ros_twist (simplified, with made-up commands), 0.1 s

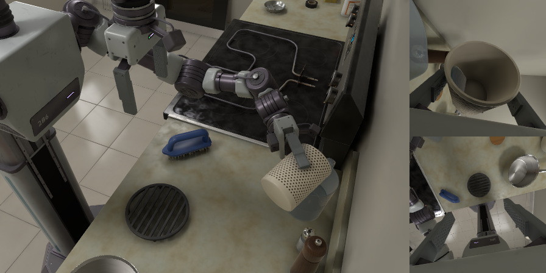R 445 -41 456, 0 0 -100, 0 -100 0, 104. L 761 57 233, 56 -83 -5, -15 -16 98, 93. Camera 736 -448 853, -27 63 -73, 92 40 0

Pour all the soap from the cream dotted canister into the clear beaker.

right_twist: {linear: {x: 0.000, y: 0.000, z: 0.000}, angular: {x: 0.00, y: 0.00, z: 0.00}}
right_gripper: {position: 0.104}
left_twist: {linear: {x: 0.017, y: 0.025, z: 0.011}, angular: {x: -0.47, y: 0.25, z: 0.00}}
left_gripper: {position: 0.080}
